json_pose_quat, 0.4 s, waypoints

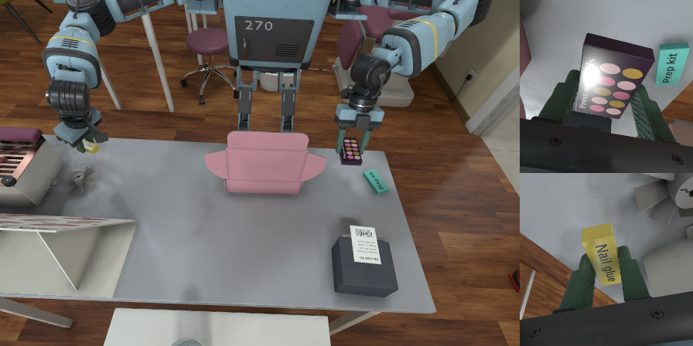R 527 -548 81, -11 -32 -94, 95 -32 0, 25. L 542 223 133, 35 -1 -94, 1 100 0, 53. Base. Camera 1061 -42 693, -60 2 -80, -3 100 4
{"right": {"position": [0.527, -0.548, 0.081], "rotation": [0.101, 0.800, 0.574, -0.142], "gripper": 0.025}, "left": {"position": [0.542, 0.223, 0.133], "rotation": [0.177, 0.003, 0.984, -0.003], "gripper": 0.053}, "base": [0.000, 0.000, 0.000]}

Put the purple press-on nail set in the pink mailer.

{"right": {"position": [0.529, -0.524, 0.111], "rotation": [0.108, 0.775, 0.608, -0.136], "gripper": 0.022}, "left": {"position": [0.501, 0.135, 0.138], "rotation": [0.174, -0.001, 0.985, -0.003], "gripper": 0.049}}
